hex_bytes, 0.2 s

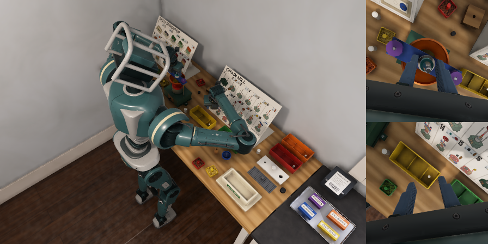R 162 1172 1004, 0 94 35, 100 0 1, 41. L -39 1157 1261, 21 94 28, 80 0 -59, 32. Base. Camera 1371, 0 79 61, 100 0 0

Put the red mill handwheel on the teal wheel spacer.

8008008008008008009F985380071E8067FD7F3B4D800800800
